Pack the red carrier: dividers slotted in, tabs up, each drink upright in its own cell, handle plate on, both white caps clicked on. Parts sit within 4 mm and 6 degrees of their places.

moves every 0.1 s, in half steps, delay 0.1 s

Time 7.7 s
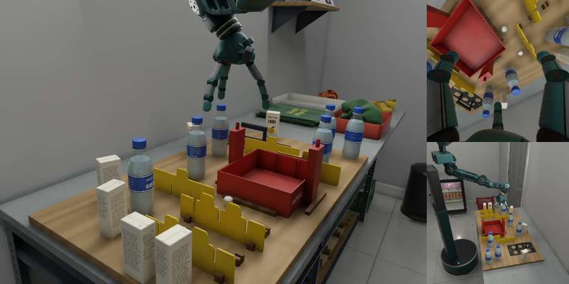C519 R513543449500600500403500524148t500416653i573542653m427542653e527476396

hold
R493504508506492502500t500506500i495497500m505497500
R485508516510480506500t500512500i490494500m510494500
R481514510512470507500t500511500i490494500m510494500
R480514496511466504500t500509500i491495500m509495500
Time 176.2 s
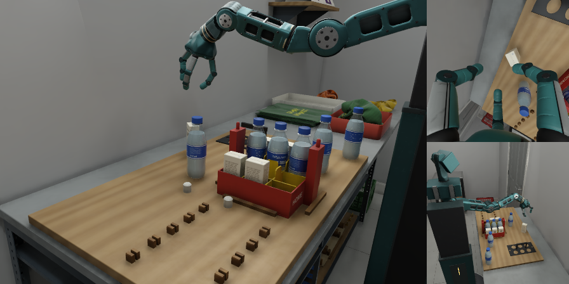C519 R484544512472595516566531432062t500460653i534520652m466520653e573507468

R501540498e500542500
R500540500e500542500
R500540500e500542500
R500542500e500542500
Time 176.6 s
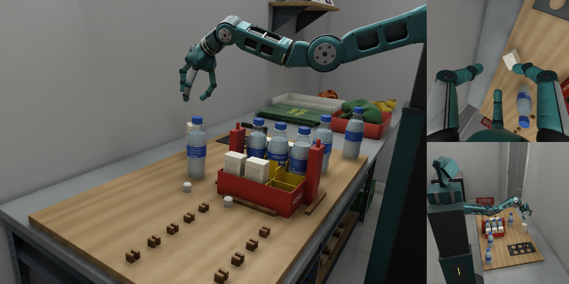C519 R484554512472595516566531432062t500460653i534520652m466520653e573516468

R500542500e500542500
R500542500e500544500
R500542500e500544500
R500540500e500544500
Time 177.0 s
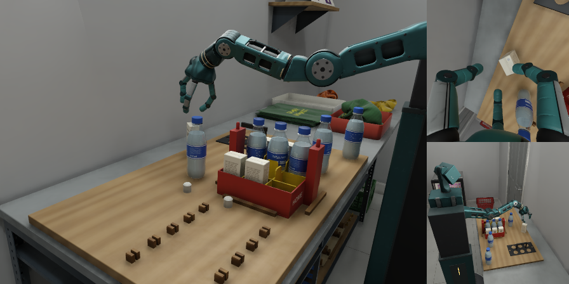C519 R484563512472595516566531432062t500460653i534520652m466520653e573526468

R500532500e498542499
R500520500e500528500
hold
hold
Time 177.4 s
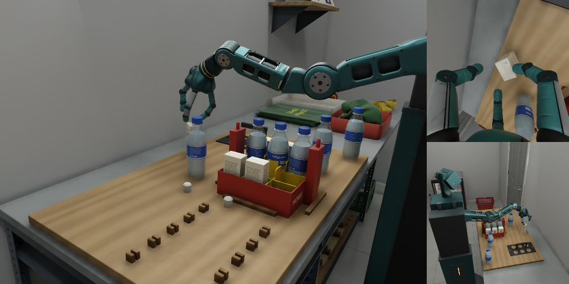C519 R484568512472595516566531432062t500460653i534520652m466520653e573532468

hold
hold
hold
R501534498
R501566498
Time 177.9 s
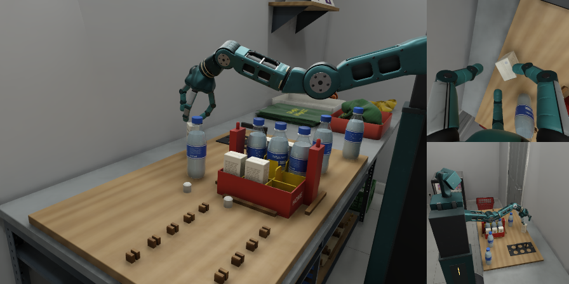C519 R484568512472595517566532432062t500460653i534520652m466520653e573532468

R501570498
R500548500
R500526500
hold
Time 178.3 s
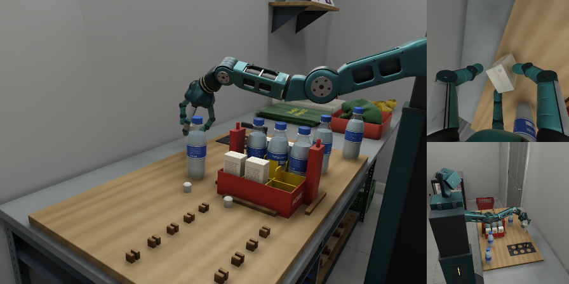C519 R484581512472595516566531432062t500460653i534520652m466520653e574534468

hold
hold
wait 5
Rt500506500i496498500m505497500
hold
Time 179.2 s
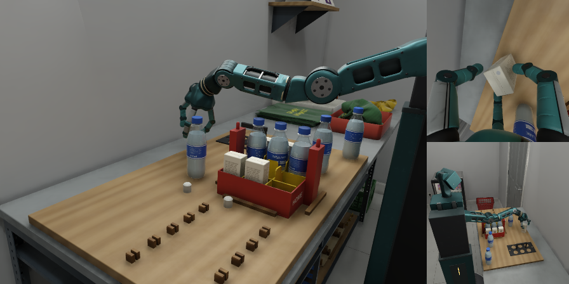C519 R484581512472595516566531432062t500460653i534520652m466520653e574534468

Rt500506500i496498500
Rt500506500i496498500m505497500
Rt500506500i496498500m505497500
Rt500506500i496498500m505497500
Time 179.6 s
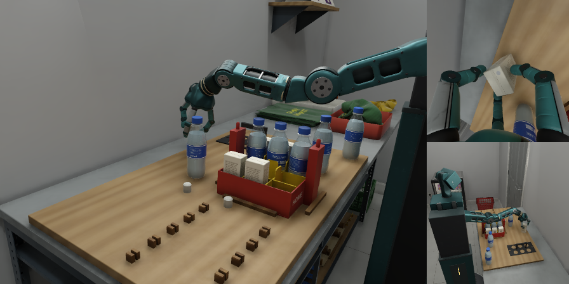C519 R484581512472595516566531432049t500468653i530517652m472516653e574534468

Rt500500499i501500500m505497500
Rm505497500
Rt500502499i498499499m501499499
Rt500516495i482489493m516491492
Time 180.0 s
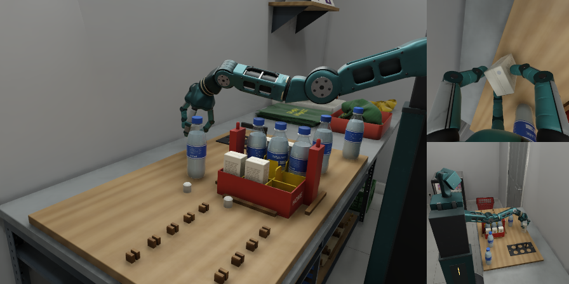C519 R484581512472595516566531432045t500470652i530518653m477514653e574534468

Rt500528488i467481483m530483481
Rt500533482i458476472m537478472
R500492500t500525485m531482476
R502480501t500517490m526485479
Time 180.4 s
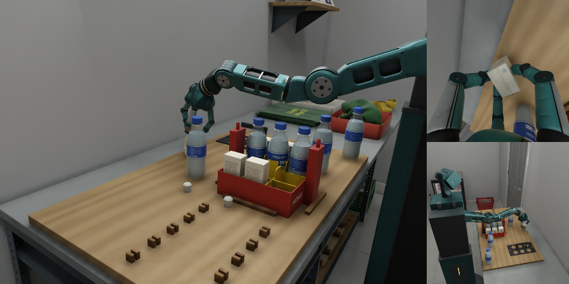C519 R484581512472595516566531432022t500490645i533519653m491505646e574534468

R502478501t500510494m521488483
Ri453473470
R501496498
hold
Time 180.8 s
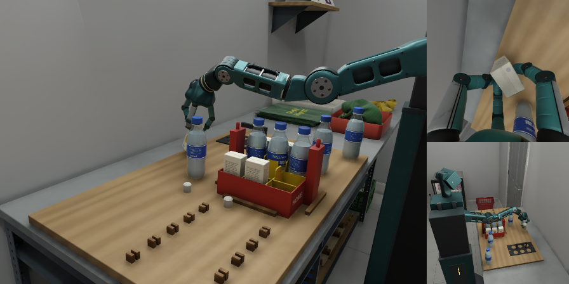C519 R484579512472595516566531432020t500493644i534519653m492505645e574534468

hold
R500496500
R500488500e500490500
R502476501e502478501
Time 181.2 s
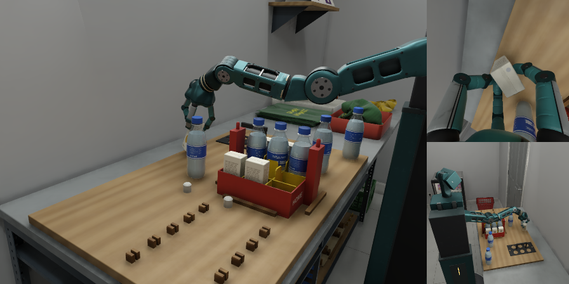C519 R484578512472595516566531432020t500493644i534519653m492505645e574534468

R502464501e502466501
R502458501e500460500
R501450498e500460500
R501450498e500460500
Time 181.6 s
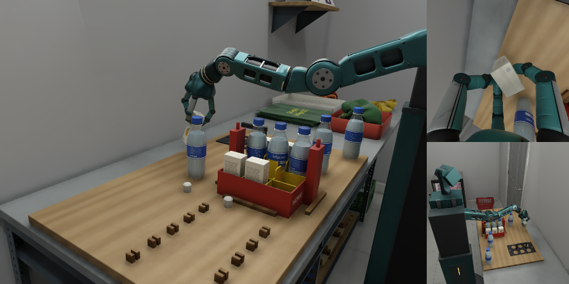C519 R484570512472595516566531432020t500493644i534519653m492505645e574526468

R500454500e500460500
R500462500e500462500
R500464500e500464500
R500464500e500466500
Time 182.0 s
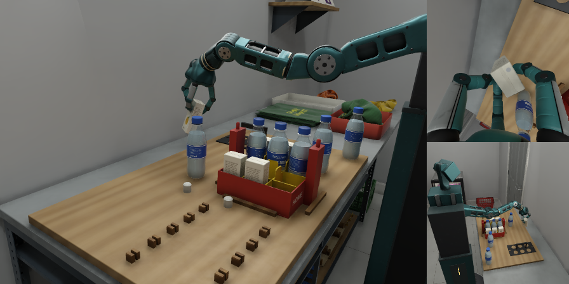C519 R484561512472595516566531432020t500493644i534519653m492505645e574517468

R500466500e502468501
R503466499e502468501
R503462499e502464501
R500458500e500460500
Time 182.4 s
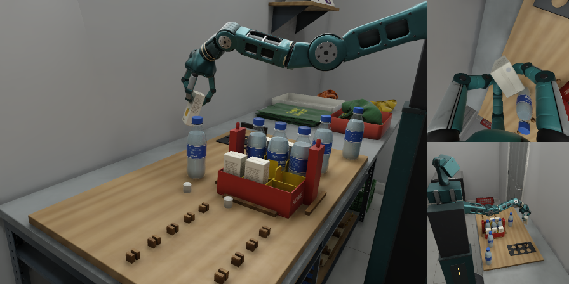C519 R484553512472595516566531432020t500493644i534519653m492505645e574510468

R500464500e500462500
R500462500e500464500
R501466498e502466501
R501462498e502464501
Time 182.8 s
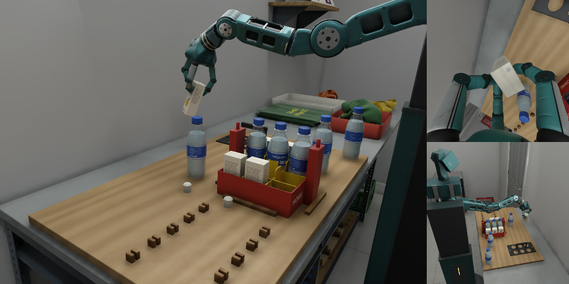C519 R484545512472595516566531432020t500493644i534519653m492505645e574502468

R503462499e502462501
R502458501e500460500
R502460501e500460500
R500458500e500460500
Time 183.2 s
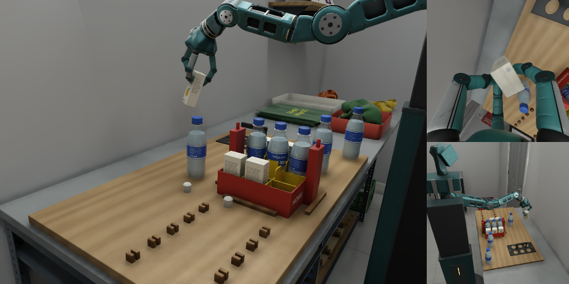C519 R484537512472595516566531432020t500493644i534519653m492505645e574494468

R500462500e500462500
R501466498e500464500
R501472498e503464499
R500482500e504474501
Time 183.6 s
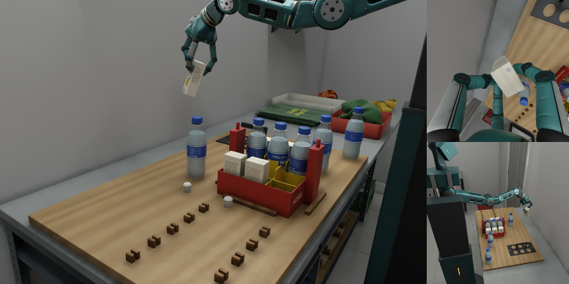C519 R484529512472595516566531432020t500493644i534519653m492505645e574485468

hold
hold
hold
hold
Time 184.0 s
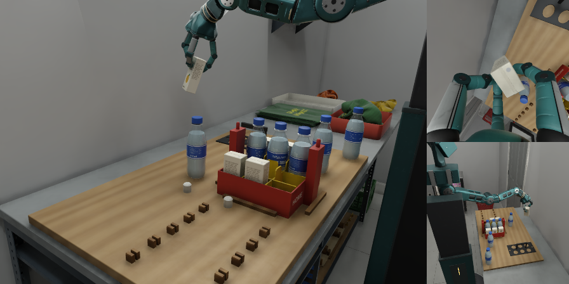C519 R484528512472595516566531432020t500493644i534519653m492505645e574484468

hold
R521502467501496498500
R541506434501492496500
R552510415502488494500
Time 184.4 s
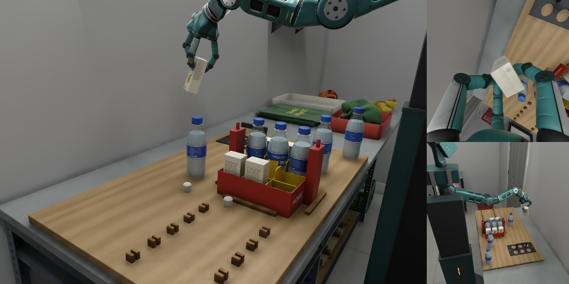C519 R488529506473595516568531434020t500493644i534519653m492505645e578493464

R556506410502486494500
R558510407500486494500
R558512407501486492500
R557512408501484492500
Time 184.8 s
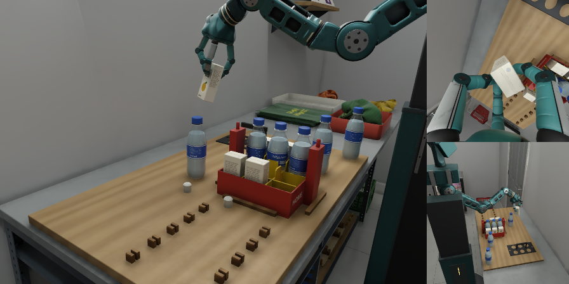C519 R501531486475596515576529442020t500493644i534519653m492505645e587508454

R557510408501484492500
R557510408501482492500
R558510407503482493500
R558512407503482493500
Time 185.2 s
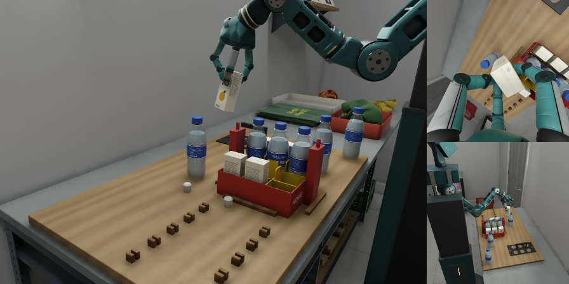C519 R513534466478596514584526453020t500493644i534519653m492505645e597518445

R557516408501480492500
R556526412500478494500
R553534413502478494500
R553538413503478493500
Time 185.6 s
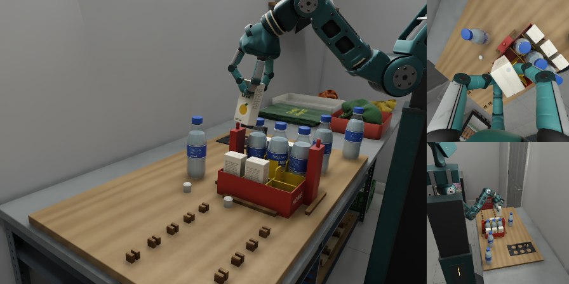C519 R525539447480597512591523467020t500493644i534519653m492505645e607524438

R553538413503478493500
R553540413504478495500
R552542417504476495500
R545552428501478496500
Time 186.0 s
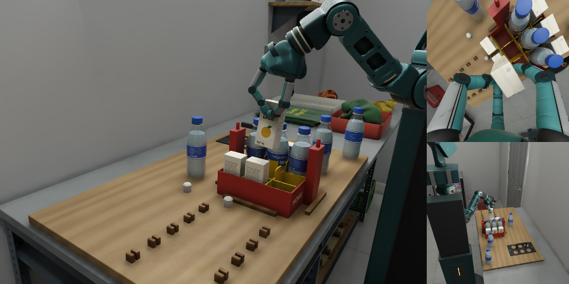C519 R537548428481598512597520484020t500493644i534519653m492505645e619529434

R535562443501482496500
R521562467
R508550490
R500528500
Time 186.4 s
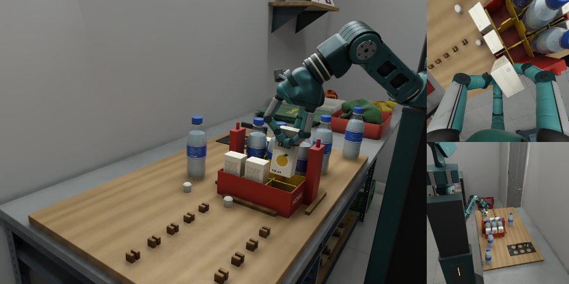C519 R542561420482598512598519492020t500493644i534519653m492505645e627532434

R499510502
hold
R500500500500498500500
hold
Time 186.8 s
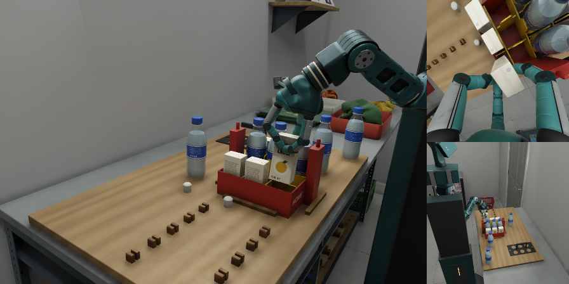C519 R541562420482598511598519492020t500493644i534519653m492505645e627532434

hold
R496502499507506492500
R493506495513510484500
R493506495510508487500
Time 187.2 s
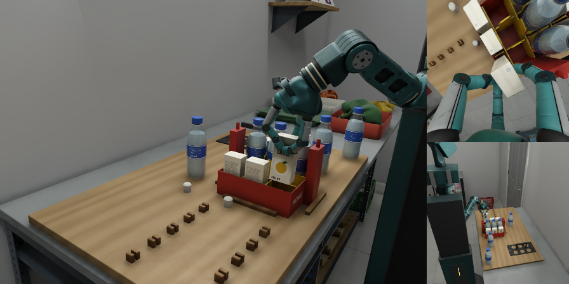C519 R541563420488598516599514489020t500493644i534519653m492505645e623530432

R497506497
R502508501
R504512501
R504524501
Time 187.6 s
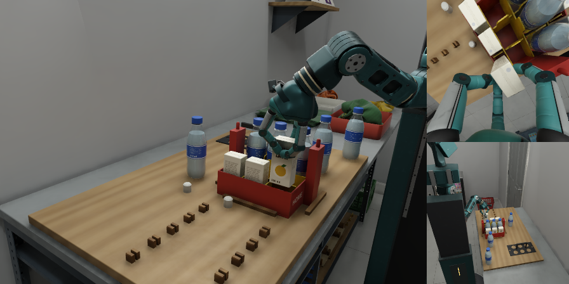C519 R541566420491598518599511488020t500493644i534519653m492505645e622530431

R500536500
R498550499
R499560502
R501556503
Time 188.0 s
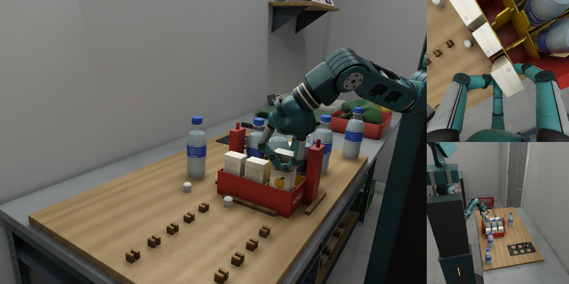C519 R541576420491598518599511488020t500493644i534519653m492505645e624531432

R501542503
R502524501
hold
R500500500
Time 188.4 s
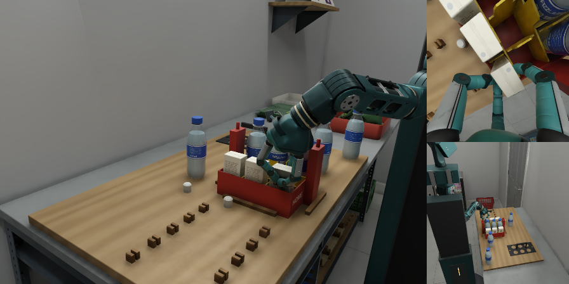C519 R541582421491598518599512488020t500493644i534519653m492505645e625531432

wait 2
R500500500i454473471
Rt500501499i463478481m511494492
Rt500483506i483490494m491505503
Rt500470509i499499499m476514507
Rt500468508i501500499m472516507
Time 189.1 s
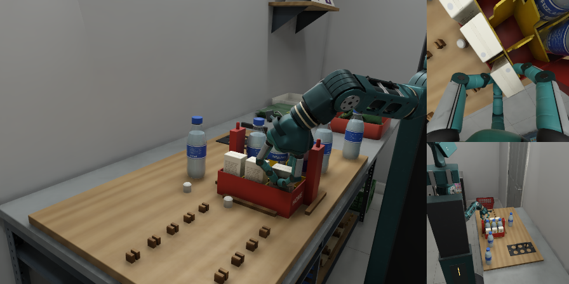C519 R541582421491598518599512488034t500478649i532518653m485509648e625531432

Rt500475504m474515505
Rt500492501i503502500m489506502
Rt500501500m498501500
R500496500m503498500
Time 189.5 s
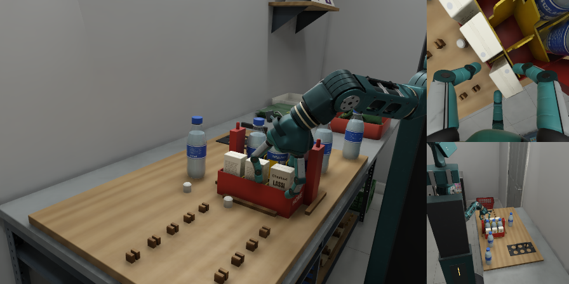C519 R541582421491598518599512488067t500458653i535520653m463522653e625531432

R500474500i499500500
R501446503m502499500
R508422514500504500500
R515410527500508500500
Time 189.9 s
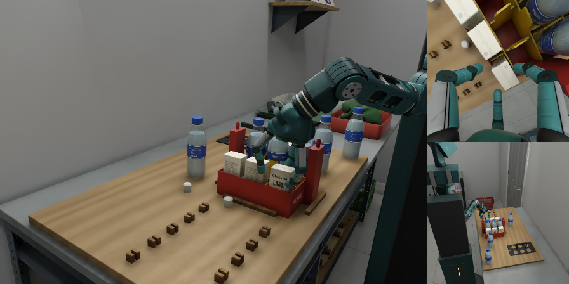C519 R541572422490598518598512487063t500460653i535520653m465520653e625531433

R526414549500512500500
R536424568500518500500
R544438579500522500500
R549448583498526499500
